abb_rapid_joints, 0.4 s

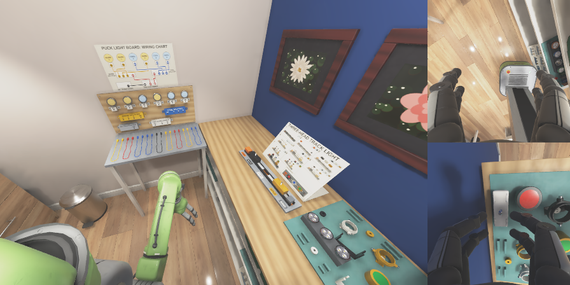R joints 65 49 23 24 145 110 -40, 351 -767 108, 5 -8 -100, -49 86 -10, 39, tips 19 -28 147, 18 28 147, -18 28 147, -18 -28 147. L joints 9 -37 68 83 64 -152 145, 390 243 78, 0 0 -100, 0 -100 0, 126, tips 18 74 147, 18 -74 147, -18 -74 147, -18 74 147. Torso joints 748. Base. Camera 117 16 767, 77 17 -62, 22 -98 0
T_ROB_R: MoveAbsJ [64.8,48.8,22.7,24.4,145.2,109.8,-40.0], vmax, fine, tool0;
T_ROB_R: g_MoveTo 39.1;
T_ROB_R: Set_thumb [18.7,-27.5,146.8];
T_ROB_R: Set_index [18.4,27.5,146.5];
T_ROB_R: Set_middle [-18.4,28.0,146.5];
T_ROB_R: Set_ring [-18.4,-28.0,146.6];
T_ROB_L: MoveAbsJ [8.5,-36.5,68.5,82.7,63.8,-152.5,145.1], vmax, fine, tool0;
T_ROB_L: g_MoveTo 126.1;
T_ROB_L: Set_thumb [18.4,74.0,146.6];
T_ROB_L: Set_index [18.4,-74.1,146.5];
T_ROB_L: Set_middle [-18.4,-74.1,146.5];
T_ROB_L: Set_ring [-18.4,74.1,146.5];
Set_torso [747.8];
Set_base [0.0,0.0,0.0];

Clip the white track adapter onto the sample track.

T_ROB_R: MoveAbsJ [64.1,50.3,17.2,24.3,147.5,103.8,-36.4], vmax, fine, tool0;
T_ROB_R: g_MoveTo 39.3;
T_ROB_R: Set_thumb [18.7,-27.6,146.8];
T_ROB_R: Set_index [18.4,27.8,146.6];
T_ROB_R: Set_middle [-18.4,27.6,146.7];
T_ROB_R: Set_ring [-18.4,-27.7,146.8];
Set_base [-0.1,-0.1,0.0];
